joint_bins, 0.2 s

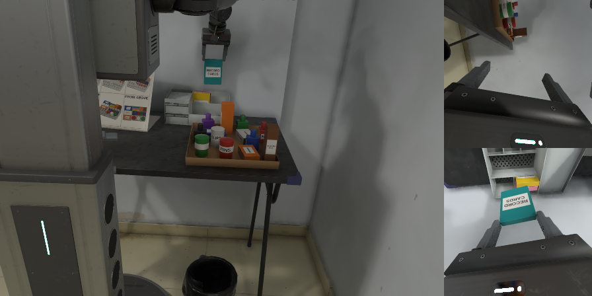R joints 99 35 -104 76 -63 -4 124, 707 -313 991, 41 5 -91, -13 99 0, 76. L joints 9 28 -122 118 46 0 -114, 81 -57 826, 30 -95 -9, -30 -18 94, 110. Torso joints 744. Base. Camera -674 -302 1193, 91 -5 -41, -2 -100 6

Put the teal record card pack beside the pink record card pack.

122 105 129 100 124 124 145 169 128 128 128 128 128 128 128 255 128 128 128 128
